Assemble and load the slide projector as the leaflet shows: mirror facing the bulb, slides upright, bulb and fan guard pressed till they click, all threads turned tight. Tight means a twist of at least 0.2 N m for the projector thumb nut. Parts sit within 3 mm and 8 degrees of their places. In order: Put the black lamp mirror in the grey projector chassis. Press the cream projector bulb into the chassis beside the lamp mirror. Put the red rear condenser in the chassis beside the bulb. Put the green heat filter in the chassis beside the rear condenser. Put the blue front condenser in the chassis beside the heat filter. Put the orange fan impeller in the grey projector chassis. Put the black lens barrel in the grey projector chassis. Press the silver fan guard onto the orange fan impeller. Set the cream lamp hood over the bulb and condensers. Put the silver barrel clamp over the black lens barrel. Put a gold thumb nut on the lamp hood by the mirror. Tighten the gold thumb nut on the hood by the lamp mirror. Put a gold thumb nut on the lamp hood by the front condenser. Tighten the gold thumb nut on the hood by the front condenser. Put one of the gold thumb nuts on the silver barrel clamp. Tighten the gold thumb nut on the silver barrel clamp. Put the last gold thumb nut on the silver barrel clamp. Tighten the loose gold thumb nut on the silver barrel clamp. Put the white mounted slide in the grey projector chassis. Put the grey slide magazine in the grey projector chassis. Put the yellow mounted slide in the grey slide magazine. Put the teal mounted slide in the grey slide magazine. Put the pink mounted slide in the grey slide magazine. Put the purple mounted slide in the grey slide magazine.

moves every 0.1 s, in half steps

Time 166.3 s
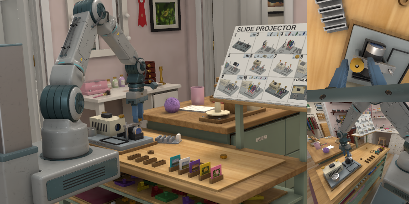C510 R484598719501600500467500406035e449485658

R500500500502374501500
R501500498500374500500
R500498500500372500500
R499500502500372500500
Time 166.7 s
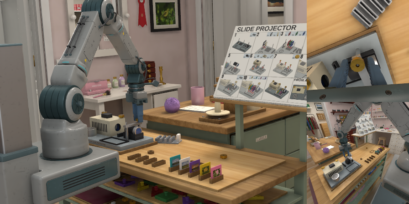C510 R484598719501600500553499415035e457485655

R500500500500374500500
R500500497500374500500
R501500498500374500500
R501500498500374500500
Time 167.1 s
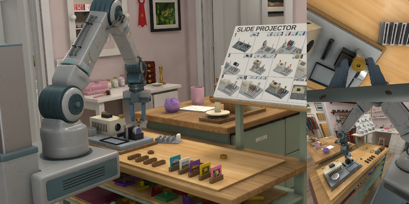C510 R484598719501600500599499489035e465485652

R500500500500374500500
R498500499500374500500
R500500500500374500500
R500500500500374500500
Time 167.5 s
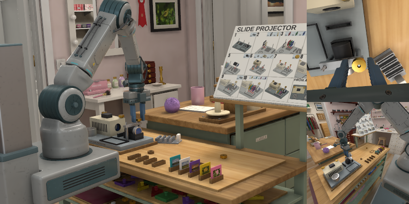C510 R485598719501600500571499571035e473487649

R500500500500374500500
R501500498500374500500
R501500498500374500500
R500500500500372500500
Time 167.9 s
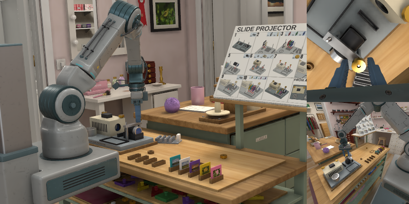C510 R485598719501600500489501599035e481491645

R500500500500372500500
R500500500500374500500
R500500500500382500500
R500500500500424500500
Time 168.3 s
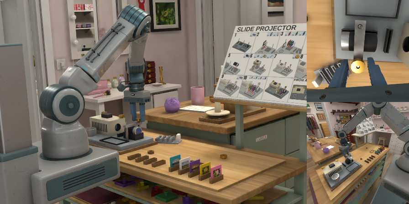C510 R485598719502600500416502555035e488495643

R502500501500470500500
R500500500
hold
R500500500500508500465
